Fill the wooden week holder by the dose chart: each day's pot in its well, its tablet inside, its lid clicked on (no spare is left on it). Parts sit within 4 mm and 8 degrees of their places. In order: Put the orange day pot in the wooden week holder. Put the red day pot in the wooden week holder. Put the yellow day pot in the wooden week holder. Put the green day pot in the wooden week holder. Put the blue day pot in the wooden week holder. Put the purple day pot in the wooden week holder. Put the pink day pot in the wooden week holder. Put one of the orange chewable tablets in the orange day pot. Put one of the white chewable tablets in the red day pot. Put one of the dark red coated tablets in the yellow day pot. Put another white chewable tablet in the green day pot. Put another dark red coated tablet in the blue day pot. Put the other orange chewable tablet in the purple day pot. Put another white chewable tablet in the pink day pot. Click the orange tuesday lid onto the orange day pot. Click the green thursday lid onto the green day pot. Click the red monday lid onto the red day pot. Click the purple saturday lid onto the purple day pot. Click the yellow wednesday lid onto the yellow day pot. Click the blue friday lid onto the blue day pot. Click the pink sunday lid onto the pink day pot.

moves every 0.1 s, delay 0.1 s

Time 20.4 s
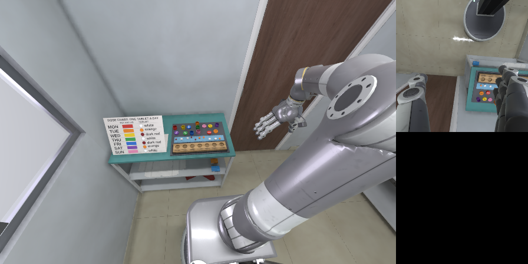C549 R600629362500600500400500492152t500408676i530590678m500590678r470590678e558527279

hold
B505500500
B518500500
B533500500
B545500500
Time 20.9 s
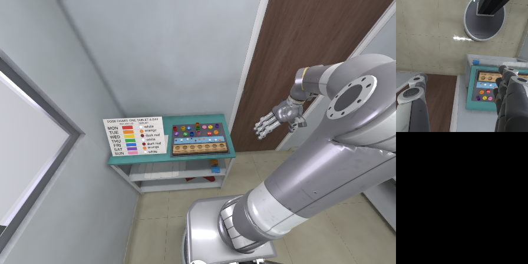C549 R600629362500600501400500492152t500408676i530590678m500590678r470590678e558527278

B549500500
B545500500
B535500499
B520500499
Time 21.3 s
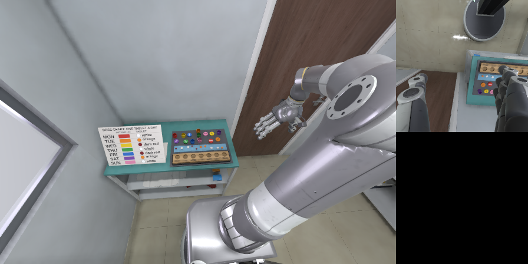C549 R600630362500600500400500492152t500408676i530590678m500590678r470590678e558527276

hold
hold
hold
hold
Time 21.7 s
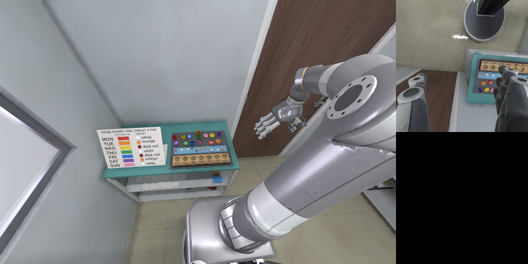C549 R600629362500600500400500492152t500408676i530590678m500590678r470590678e558528280

hold
hold
hold
hold
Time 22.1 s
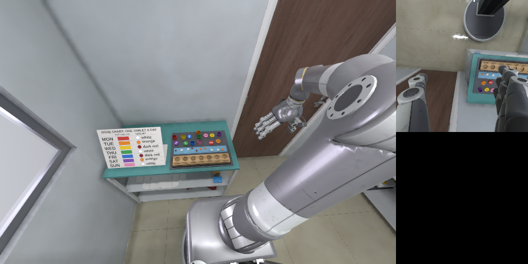C549 R600629362500600500400500492152t500408676i530590678m500590678r470590678e558528279

hold
hold
Ri500502499r500502499
Ri500511495r500511495
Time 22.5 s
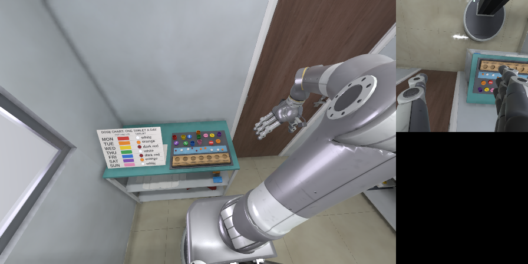C549 R600629362500600500400500492152t500408676i530590678m500590678r470590678e558527279

Ri500517491r500517491
Ri500523487r500523487
Ri500521487r500521487
Ri500518487r500518487
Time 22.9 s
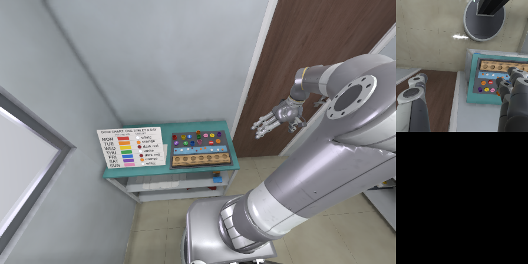C549 R600629362500600500400500492152t500407676i530610668m500590678r470610668e558527279

Ri500511491r500511491
hold
hold
R496503503t500509500m500492500
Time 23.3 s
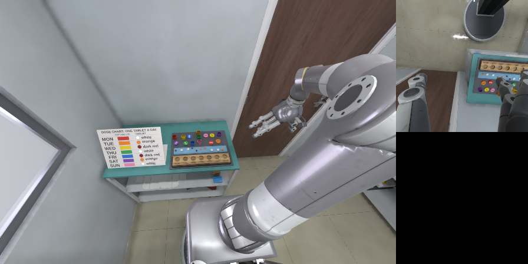C549 R600629362500600500400500492152t500407676i530624657m500590678r470624657e558527279

R491507507500501500500t500512500m500488500
R484513513t500511500m500489500
R477518518500502500500t500509499m500490499
R470523523500503500500t500508499m500489499
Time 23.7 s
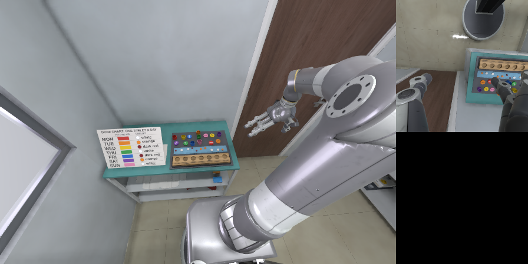C549 R595634366500600500400500493135t500419676i530625657m500578679r470625657e559528281

R466526526500503500500t500507500m500489500
R465527527501502500500t500507500m500488500
R465527527501502500500t500507500m500488500
R465527527501503500500t500507500m500488500
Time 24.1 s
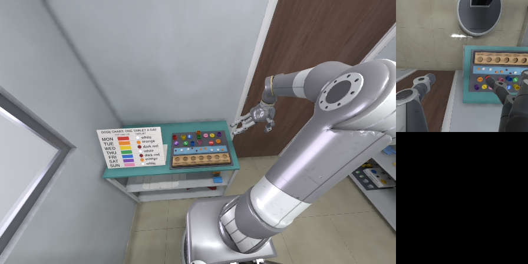C549 R580646378500600499400500498113t500427676i530625657m500564678r470625657e564532290

R465527528501503500500t500508500m500488500
R466526527501502500500t500508499m500488500
R466526526501502500500t500509500m500488500
R465527527501503500500t500509500m500488500
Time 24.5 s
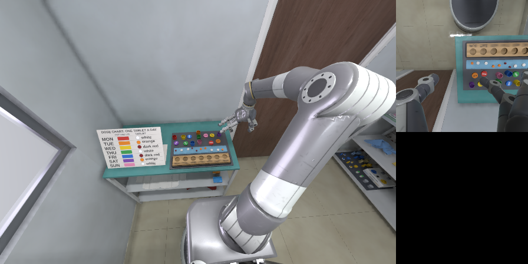C549 R565658390500600499400500502090t500436676i530625657m500549678r470625657e567538303

R465527527501503500500t500510500m500488500
R466527528501503500500t500510500m500489500
R466527527501503500500t500510500m500495500
R466527527501502500500t500511500m500496500
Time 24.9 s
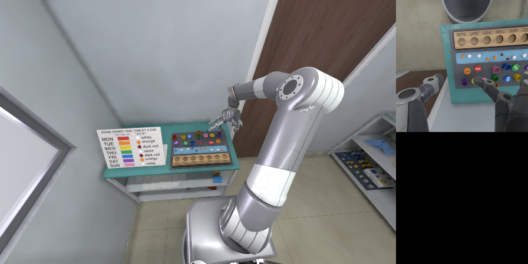C549 R550670403500600499400500507066t500446676i530625657m500536678r470625657e566547319

R466526527501502500500t500511500
R466526527501503500500t500512500
R466527528502503500500t500503500e486528529
R466527528502503500500t500507499i500497503m500487497r500497503
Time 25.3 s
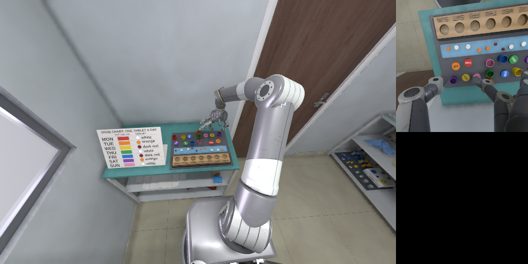C549 R534682415500600499401500511052t500458676i530625657m500534678r470625657e560558334

R466527527501503501500t500504500i500501500m500499500r500501500
R466526527501502500500t500505500
R466527527501502500500t500504500i500501499m500506501r500501499
R465527528501503500500
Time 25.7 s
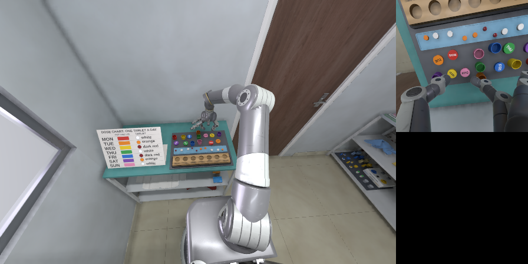C549 R519694427500600499401500515045t500463676i530624657m500531678r470624657e551573347

R467526528501503500500
R470524525502502500500
R475520521502502500500
R483513515
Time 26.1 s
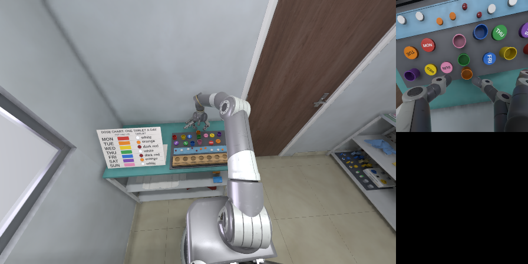C549 R504706438500600499402501520045t500465676i530623658m500533678r470623658e538590356

R490508509
R496503504
hold
hold
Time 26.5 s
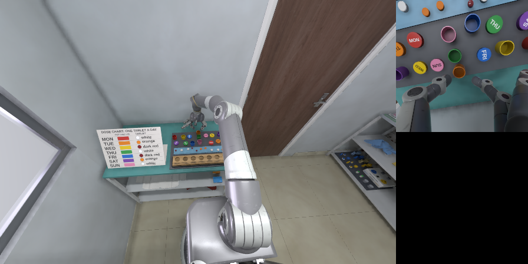C549 R500709442501600500402501520045t500465676i530623658m500533678r470623658e533598358

hold
hold
R503510499500501500500
R506519498
R506519499
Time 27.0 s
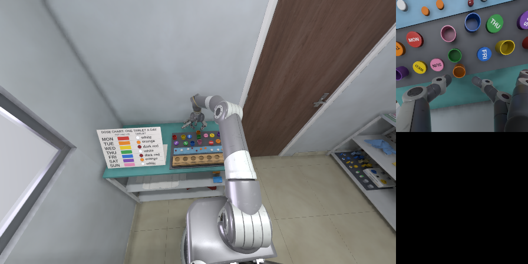C549 R501711442500600500402500521045t500465676i530623658m500533678r470623658e533598359

R503513500t500504500m500496500
R501510499t500505500
R501509499t500505500m500496500
R501506500t500505500m500496500
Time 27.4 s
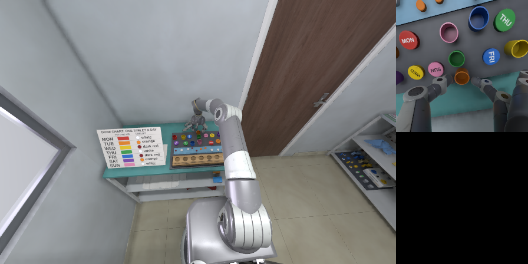C549 R502718441500600500402500521040t500467676i530623658m500530678r470623658e533602360

Rt500505500m500496500
R500500500t500502500i500501499m500498500r500501499
Rt500504499i500499501m500494498r500499501
Rt500505498i500494505m500491497r500494505
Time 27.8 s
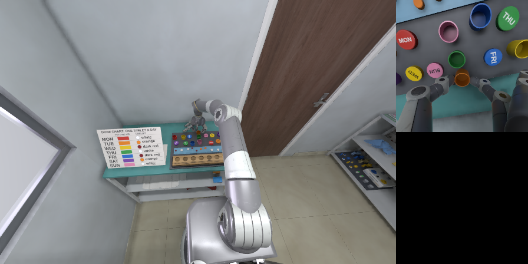C549 R503719441500600500402500521033t500471676i530623659m500528678r470623658e533603360

Ri500491507r500491507
R500499500t500506498i500491507m500491498r500491507
R500495500i500492506r500492506
R500489500i500492505r500492505
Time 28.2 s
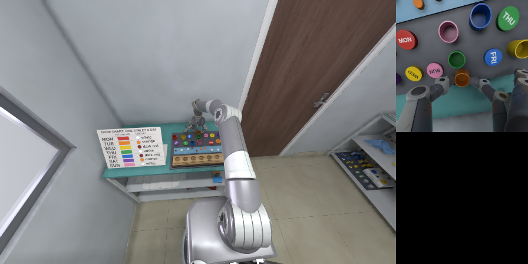C549 R503719441500600500402500521031t500472675i530615665m500527677r470615665e533603360

R499480497i500492505r500492505
R497474492i500493504r500493504
R493473482i500493504r500493504
R489476471e509464489
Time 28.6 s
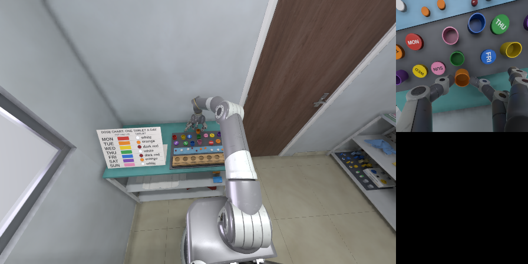C549 R502711439500600500402500521031t500472675i530606671m500526678r470606671e534596358

R485485460i500494503r500494503e508464487
R483493453e502465485
R481498450
R480499450i500497501r500496501
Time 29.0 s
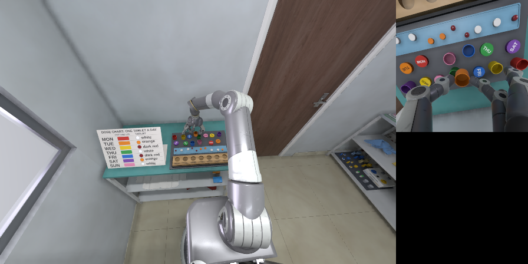C549 R495704423500600501402500521031t500472675i530599675m500526678r470599675e537579352

R481500449
R481500449i500497501r500497501
R481500449
R481501450
